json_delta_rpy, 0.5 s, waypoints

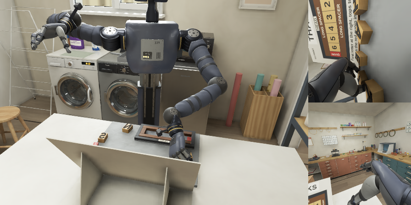R 442 -404 432, 74 21 -64, 51 -80 33, 96, tips 15 -12 123, 21 106 124, 4 106 125, -13 107 122, -28 104 102. L 684 115 29, 44 62 -65, -82 57 -1, 17, tips 15 -23 124, 15 -68 126, 7 -43 74, -10 -40 66, -21 -39 59. Base. Camera 1309 -81 627, -89 8 -45, 7 100 3

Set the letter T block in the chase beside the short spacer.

{"right": {"position": {"x": 0.2, "y": 0.2, "z": -0.1}}, "left": {"position": {"x": -12.4, "y": -6.1, "z": 32.9}, "rotation": {"roll": 0.1, "pitch": 0.3, "yaw": -3.4}, "grip": 0.01, "thumb": {"thumb_x": 2.0, "thumb_y": -20.3, "thumb_z": -5.3}, "index": {"index_x": 3.0, "index_y": 20.1, "index_z": -6.6}, "middle": {"middle_x": 0.0, "middle_y": -0.1, "middle_z": -4.5}, "ring": {"ring_x": 0.0, "ring_y": 0.0, "ring_z": -4.1}, "little": {"little_x": 0.9, "little_y": 0.0, "little_z": -3.4}}, "base": {"forward": 0.2, "left": 0.0, "turn_left": 0.0}}
